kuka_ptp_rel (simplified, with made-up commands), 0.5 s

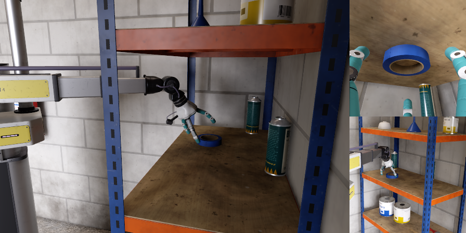R joints -75 137 137 0 -56 -59, 264 823 62, 14 53 -83, -73 63 28, 135, tips 0 -77 148, 65 38 148, -65 38 148. Torso joints 735. Camera 1119 204 361, -85 49 -22, 50 87 0

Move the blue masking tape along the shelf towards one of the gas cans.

PTP_REL {A1 0.09, A2 62.0, A3 62.0, A4 0.34, A5 -20.90, A6 -0.56}
GRIP(137.0)
SET_thumb({thumb_x 0.0, thumb_y -7.1, thumb_z -3.5})
SET_index({index_x 11.2, index_y 6.5, index_z -4.8})
SET_middle({middle_x -11.2, middle_y 6.5, middle_z -4.8})
